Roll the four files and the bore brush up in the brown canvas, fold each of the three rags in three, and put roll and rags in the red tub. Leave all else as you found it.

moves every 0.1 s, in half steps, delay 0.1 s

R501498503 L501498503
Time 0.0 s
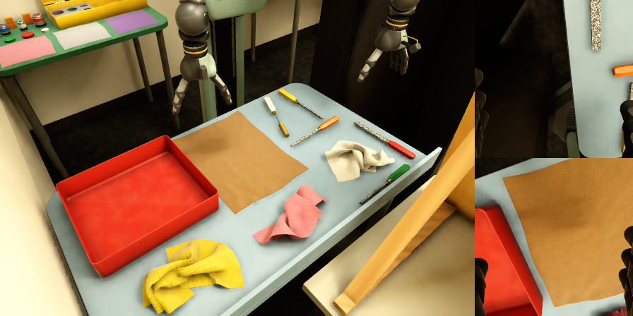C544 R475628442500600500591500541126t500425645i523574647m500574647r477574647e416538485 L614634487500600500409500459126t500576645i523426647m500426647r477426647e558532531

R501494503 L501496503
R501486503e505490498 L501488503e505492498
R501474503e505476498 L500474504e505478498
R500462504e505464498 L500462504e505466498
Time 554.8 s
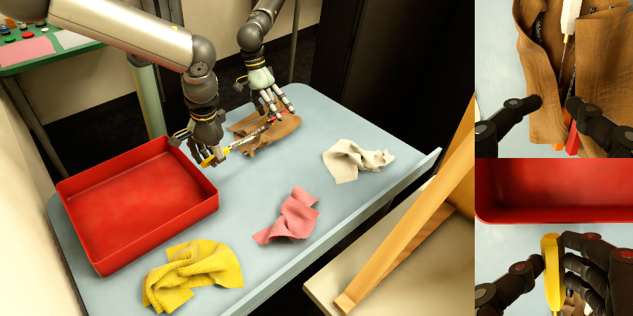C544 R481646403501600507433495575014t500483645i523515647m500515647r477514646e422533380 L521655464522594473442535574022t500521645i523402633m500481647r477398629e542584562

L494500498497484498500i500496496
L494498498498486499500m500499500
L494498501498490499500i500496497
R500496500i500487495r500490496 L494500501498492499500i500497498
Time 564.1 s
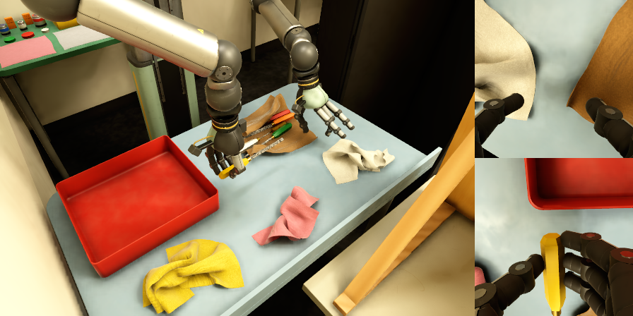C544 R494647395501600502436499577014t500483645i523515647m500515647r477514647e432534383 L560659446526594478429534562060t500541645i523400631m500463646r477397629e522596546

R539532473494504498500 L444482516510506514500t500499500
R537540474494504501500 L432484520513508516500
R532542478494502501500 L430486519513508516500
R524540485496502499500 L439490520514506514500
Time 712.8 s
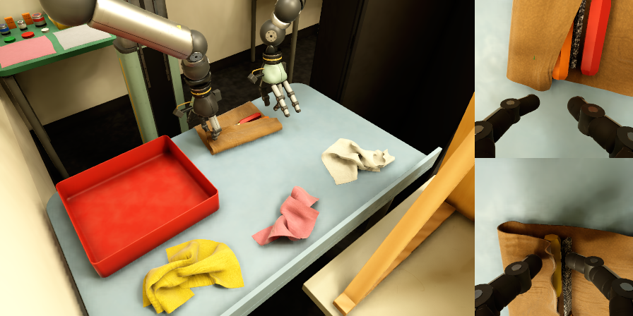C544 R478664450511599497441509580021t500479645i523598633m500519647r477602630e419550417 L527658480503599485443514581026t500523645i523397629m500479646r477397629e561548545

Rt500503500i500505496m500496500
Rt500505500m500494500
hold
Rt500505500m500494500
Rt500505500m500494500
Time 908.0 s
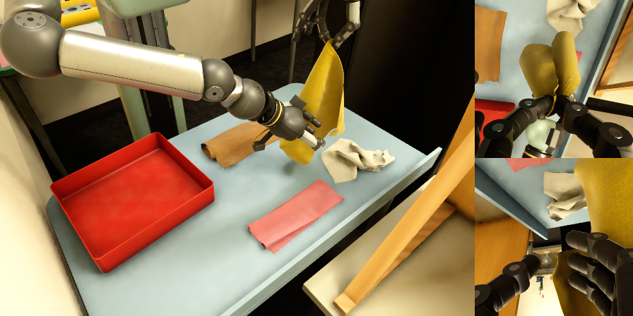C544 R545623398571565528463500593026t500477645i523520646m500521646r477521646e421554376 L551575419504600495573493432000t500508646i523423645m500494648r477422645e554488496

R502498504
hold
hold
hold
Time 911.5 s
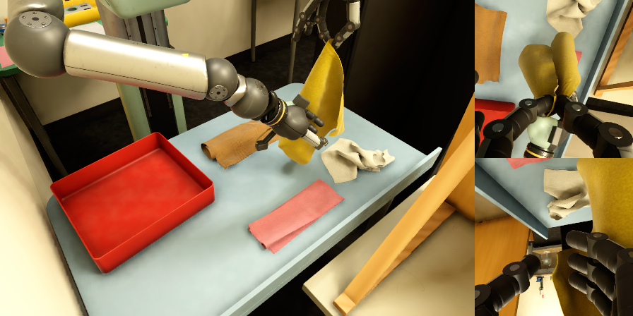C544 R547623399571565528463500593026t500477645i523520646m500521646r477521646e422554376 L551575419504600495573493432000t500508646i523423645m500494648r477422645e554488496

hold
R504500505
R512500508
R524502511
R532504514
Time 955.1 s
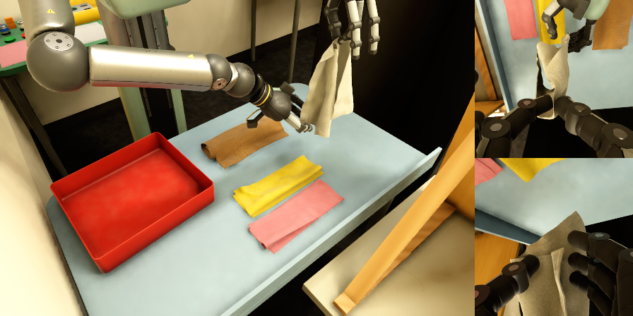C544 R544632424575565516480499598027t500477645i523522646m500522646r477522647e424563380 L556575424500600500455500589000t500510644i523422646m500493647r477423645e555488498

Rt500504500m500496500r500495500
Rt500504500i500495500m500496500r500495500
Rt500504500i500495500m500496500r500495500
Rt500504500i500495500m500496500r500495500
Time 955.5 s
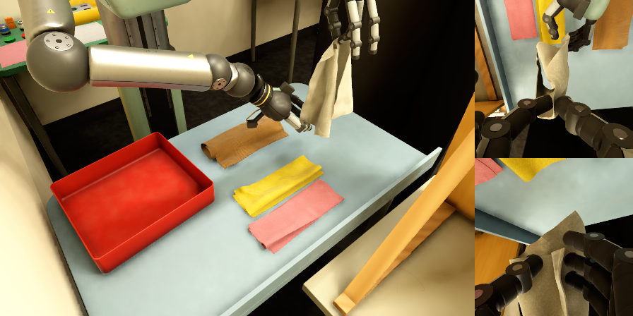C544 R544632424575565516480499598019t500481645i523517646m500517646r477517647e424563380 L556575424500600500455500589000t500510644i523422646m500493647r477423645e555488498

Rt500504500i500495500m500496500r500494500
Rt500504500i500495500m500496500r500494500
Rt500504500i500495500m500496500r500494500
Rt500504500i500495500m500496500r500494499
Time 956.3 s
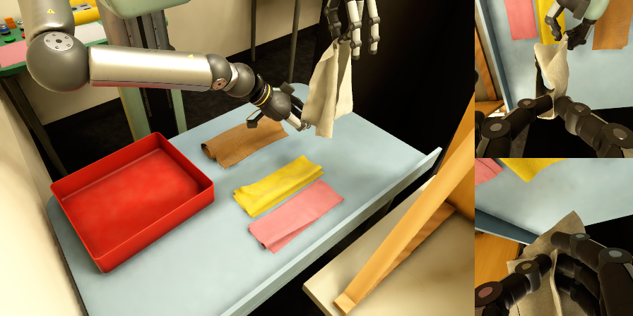C544 R544632424575565516480500598002t500489645i523506647m500509646r477505646e424563380 L556575424500600500455500589000t500510644i523422646m500493647r477423645e555488498

Rt500505500i500496500m500495500
Rt500505500m500494500
Rt500506500m500493499
Rt500504498i500498499m500495498r500499500
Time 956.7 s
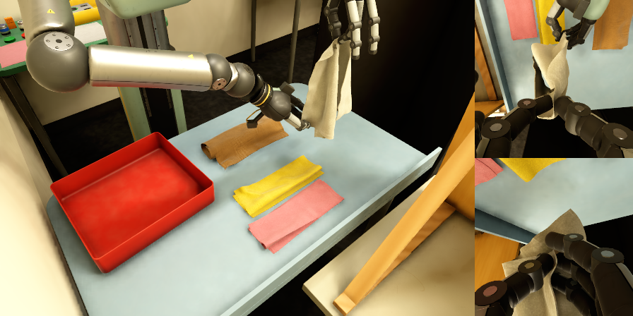C544 R544632424575565516480500598000t500491646i523501647m500507648r477501647e424563380 L556575424500600500455500589000t500510644i523422646m500493647r477423645e555488498

Rt500509496i500496499m500492497r500497499
Rt500513494i500495498m500490496r500495498
Rt500513494m500490496
hold
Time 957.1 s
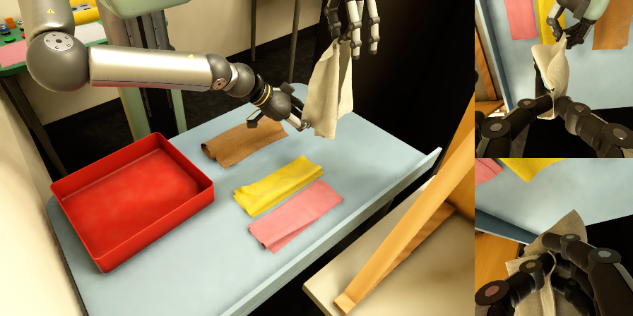C544 R544632424575565516480500598000t500492646i523498646m500507649r477499646e424563380 L556575424500600500455500589000t500510644i523422646m500493647r477423645e555488498

hold
hold
hold
hold
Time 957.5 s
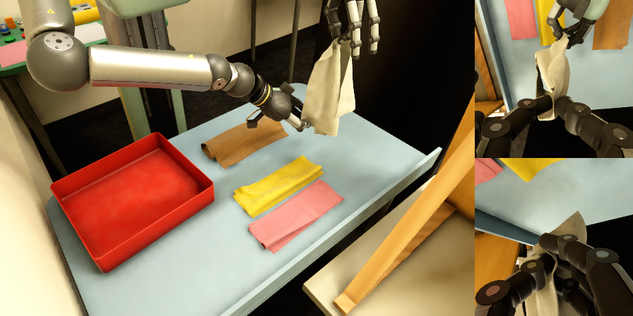C544 R544632424575565516480500598000t500493646i523496645m500508649r477497645e424563380 L556575424500600500455500589000t500510644i523422646m500493647r477423645e555488498

Rm500489495
hold
hold
hold
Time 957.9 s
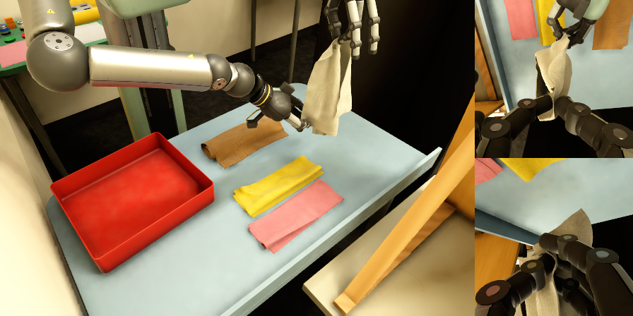C544 R544632424575565516480500598000t500493646i523496645m500508649r477497645e424563380 L556575424500600500455500589000t500510644i523422646m500493647r477423645e555488498

hold
hold
hold
hold
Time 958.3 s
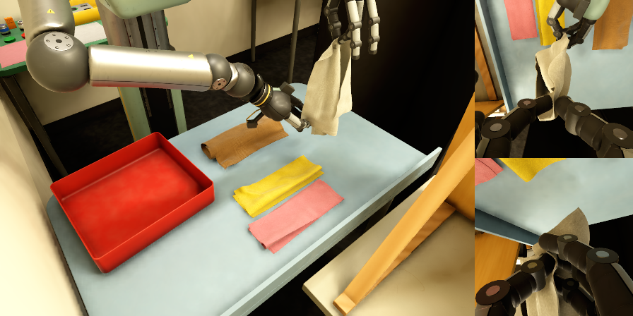C544 R544632424575565516480500598000t500493646i523496645m500508649r477497645e424563380 L556575424500600500455500589000t500510644i523422646m500493647r477423645e555488498

hold
hold
hold
hold
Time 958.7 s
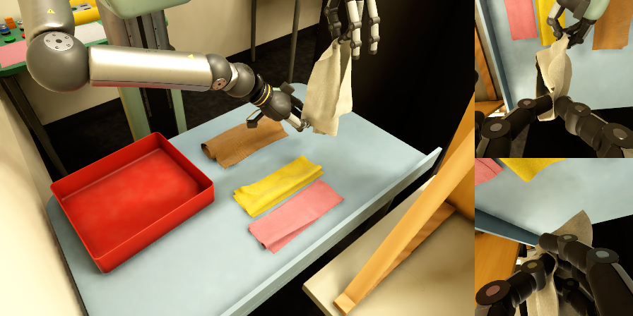C544 R544632424575565516480500598000t500493646i523496645m500508649r477497645e424563380 L556575424500600500455500589000t500510644i523422646m500493647r477423645e555488498

hold
hold
hold
hold
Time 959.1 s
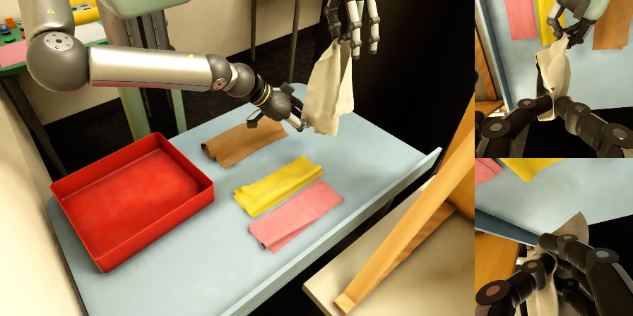C544 R544632424575565516480500598000t500493646i523496645m500508649r477497645e424563380 L556575424500600500455500589000t500510644i523422646m500493647r477423645e555488498

R491492496499498502500 L498498503
R482484491497496505500 L498496503498498503500
R472472484492492509500 L497494505495496504500
R462464482490488512500e493442481 L497494508494496506500
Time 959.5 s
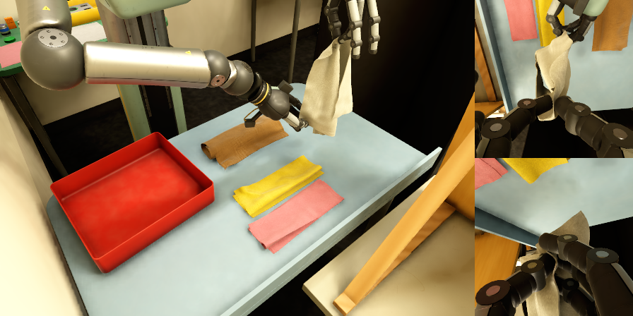C544 R542631422573567516478501598000t500493646i523496645m500508649r477497645e423561379 L556574424498600499454500589000t500510644i523422646m500493647r477423645e555488499

R455460477489486517500e495434482 L496494509494496508500
R451458472490486519500 L495494511493496510500
R453456474490486519500 L496496509493496510500
R456460476490488519500 L496496509493496510500
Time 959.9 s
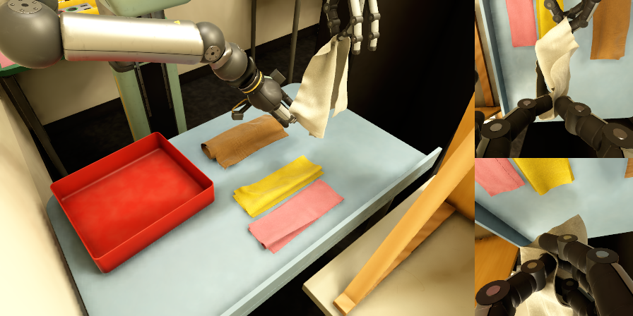C544 R533623418564575517469505595000t500493645i523496645m500508649r477496645e421549375 L555574426493600495452501588000t500510644i523422646m500493647r477423645e558490504

R460464481491490518500 L495500511494496508500
R464464481491490518500 L497502512494496508500
R464464481491490518500 L496506514494496508500e511510519
R464464481492492519500 L494510513494496508500
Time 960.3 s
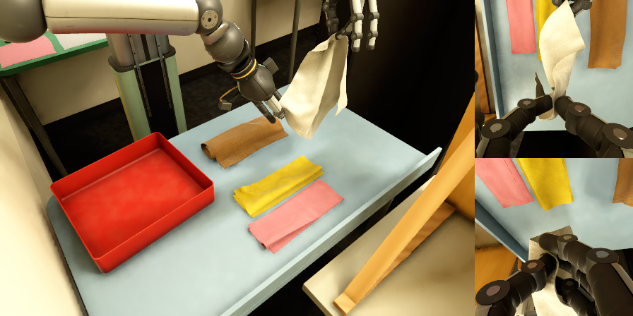C544 R523615412551585515460508591000t500493645i523496645m500508649r477496645e420537373 L555574428486598489449502586000t500510644i523422646m500493647r477423645e562493510

R466466482492492519500 L493512514494496508500
R468468483492492516500 L493514514494496508500
R469470485492492516500 L495516516496498507500
R469472485492492519500 L494518513496498507500
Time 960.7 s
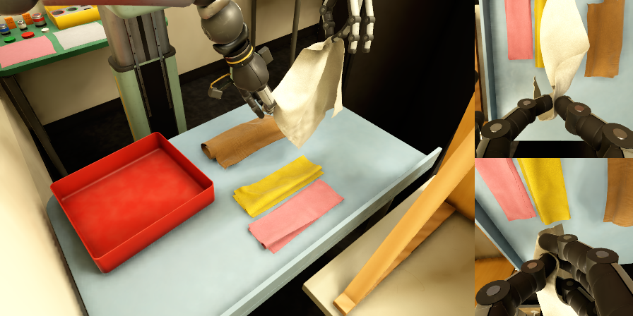C544 R517609408540591513454508589000t500493645i523496645m500508649r477496645e420528374 L554577431481597486447502585000t500510644i523422646m500493647r477423645e565496516

R473474487492494519500 L494520513494496508500
R476478489491494518500 L494522513494496508500
R481482492491494518500 L494528513494496508500
R483486493491494518500 L494536513496496509500
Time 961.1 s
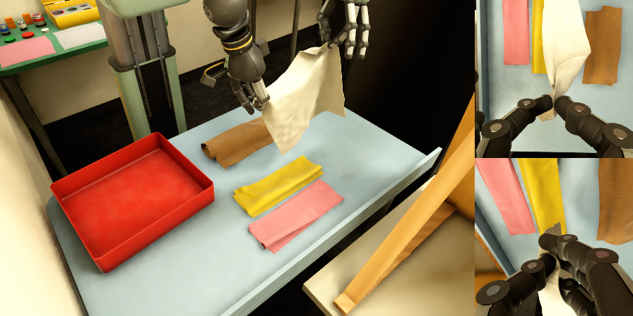C544 R511603405525596508448507585000t500493645i523496645m500508649r477496645e423520376 L553582433475595481444502583000t500510644i523422646m500493647r477423645e568501522

R483486493490492519500e537466524 L495544511495496511500
R483488493490492519500e541454532 L495550511493496510500
R485488497490494519500e539450535 L492550512494496508500
R487490498491496518500e538454537 L493546510494496508500
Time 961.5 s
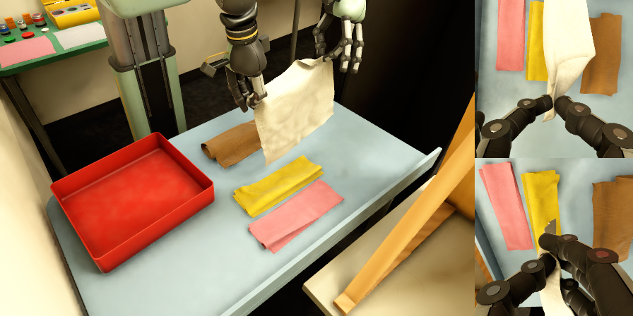C544 R507601403511599502443505582000t500493645i523496645m500508649r477496645e430512381 L552592436468592477442500581000t500510644i523422646m500493647r477423645e571509527

R489492498494498513500e528464530 L494534508496498507500
R491494496497498508500e520478520 L495524504498498503500e507528504
R492496497498498503500 L494510501
hold
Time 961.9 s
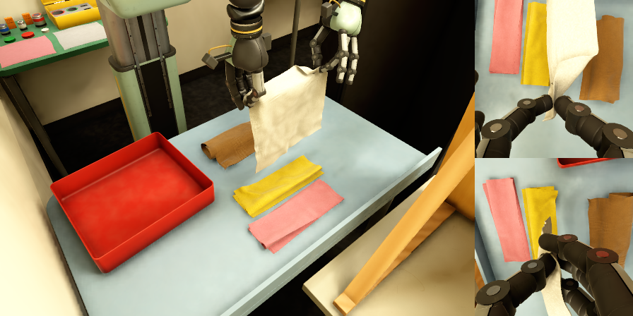C544 R506599403502600498441503580000t500493645i523496645m500508649r477496645e435504387 L552600437465590474440500580000t500510644i523422646m500493647r477423645e572515530

R497500501500500500500
L497498501
hold
hold
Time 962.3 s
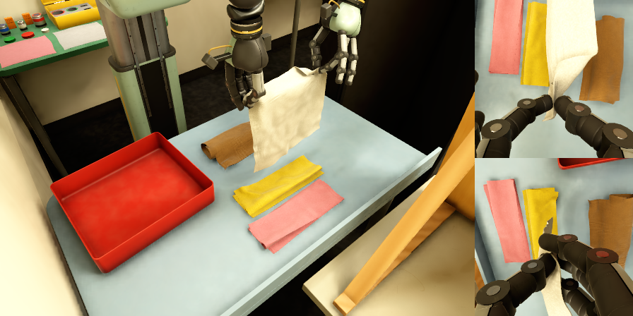C544 R506600402502600497441503580000t500493645i523496645m500508649r477496645e436504387 L551600437465590474440500580000t500510644i523422646m500493647r477423645e572516530

hold
hold
hold
hold
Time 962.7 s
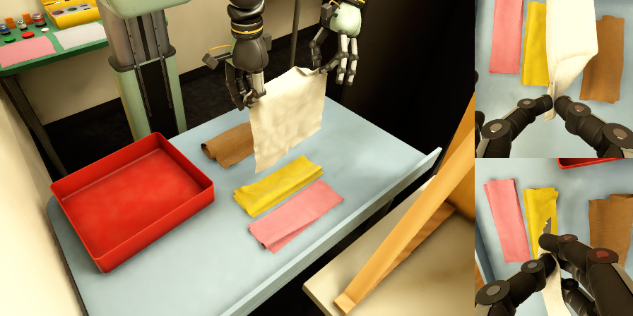C544 R506600402502600497441503580000t500493645i523496645m500508649r477496645e436504387 L552600437465590474440500580000t500510644i523422646m500493647r477423645e572516530

hold
hold
hold
hold
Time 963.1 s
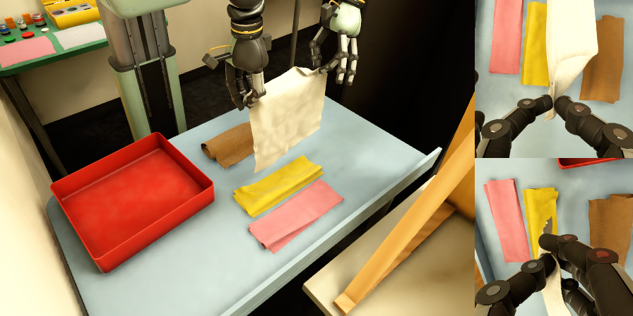C544 R506600402502600497441503580000t500493645i523496645m500508649r477496645e436504387 L552600437465590474440500580000t500510644i523422646m500493647r477423645e572516530

hold
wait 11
R497486501 L492506497499502502500
R498472499 L487518494495502504500
R501456496498500499500e498462518 L482530488494502506500
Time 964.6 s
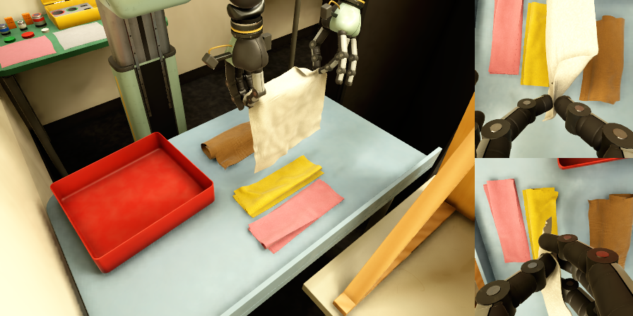C544 R506599402502600497441503580000t500493645i523496645m500508649r477496645e436503387 L551600436464590474441500580000t500510644i523422646m500493647r477423645e573517529

R502446494e495450526 L475538483493502507500
R502442494498500499500 L471538478493504507500
R502448494 L469536477491504506500
R504456491498500499500 L464534471491502506500
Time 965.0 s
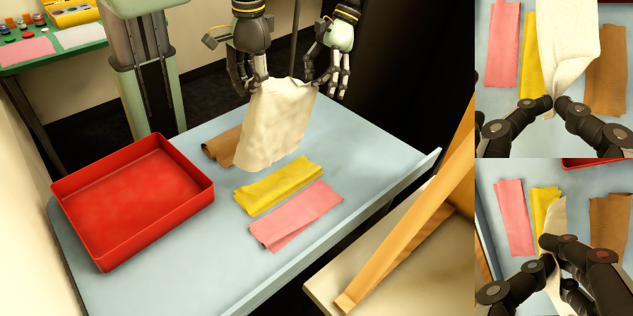C544 R507588401503600496441505580000t500494645i523496645m500508649r477496645e434495391 L547608433459586471442501582000t500510644i523422646m500493647r477423645e574521527

R504466491 L459532468491502506500
R508468491 L455528463491502506500
R510470492498500499500e508478520 L452526461491504506500e500518457
R509472494e506474523 L452524461492504504500
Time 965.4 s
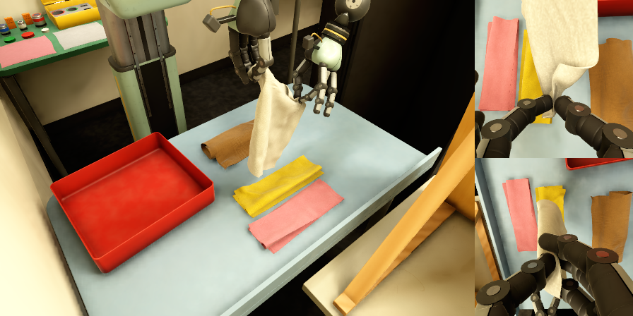C544 R509580399503600496441505580000t500494645i523496645m500508649r477496645e434491394 L538615426454582466444503583000t500510644i523422646m500492647r477423645e574527521

R506474494e506480521 L454520465493502503500
R505482496e507490514 L462516475496502502500
R504488498 L475510483496500502500
R501492498 L487504491
